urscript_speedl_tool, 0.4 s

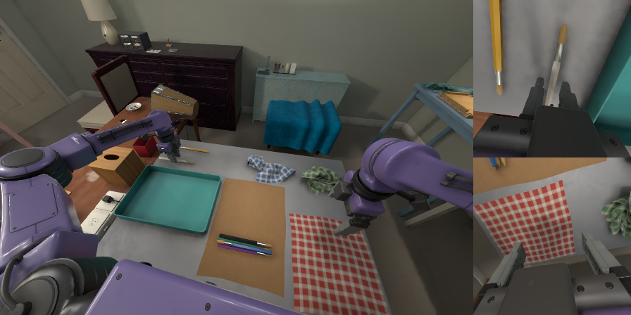R 277 419 174, 0 100 0, 23 0 97, 94. L -292 562 498, 0 100 0, -19 0 -98, 28. Base. Camera 591, 0 75 66, 100 0 0

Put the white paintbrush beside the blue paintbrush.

speedl(in_tool([0.000, 0.000, 0.000, 0.00, 0.00, 0.00]), a=5) # right
rq_move(0) # right
speedl(in_tool([0.001, 0.000, 0.021, 0.00, 0.00, 0.00]), a=5) # left
rq_move(179) # left
set_base([0.000, 0.000, 0.000])
